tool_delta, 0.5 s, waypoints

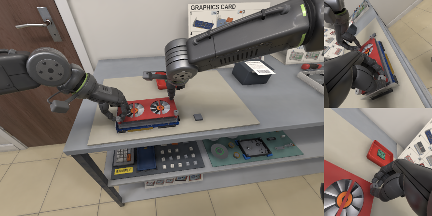R 34 321 385, -1 100 -2, 7 2 100, 8, tips 13 30 104, 20 50 105, 5 51 104, -8 34 48, -18 34 44. L -134 320 282, -2 100 0, -94 -2 -33, 7, tips 13 -30 104, 21 -49 105, 5 -51 105, -9 -34 48, -18 -34 44. Base. Camera 386, 0 71 71, 100 0 0

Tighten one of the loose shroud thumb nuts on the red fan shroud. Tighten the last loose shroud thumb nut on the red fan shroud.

R500501499498500585492t501512496i499495498m500497500r499501500l500501499 L500499500503500586493t500488496i498507497m500506498r500499499l500499499 B500500500
